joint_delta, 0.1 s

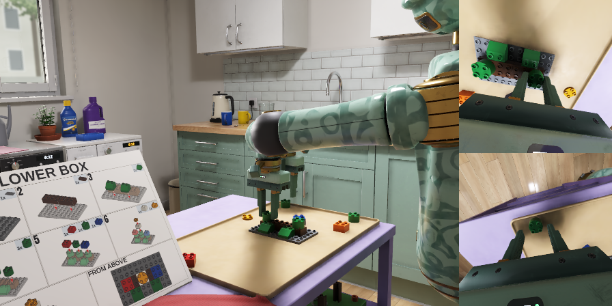R joints 87 34 -84 73 -132 102 106, 593 -228 55, 1 1 -100, -99 14 -1, 47. L joints 91 3 -95 68 113 -99 -3, 540 -13 51, 1 1 -100, 99 -14 1, 30. Torso joints 273. Base. Camera -2 983 401, 55 -82 -16, -83 -55 -3

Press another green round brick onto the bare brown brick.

R493499501498498494507500 L496500498499497503498490 T499 B500500500
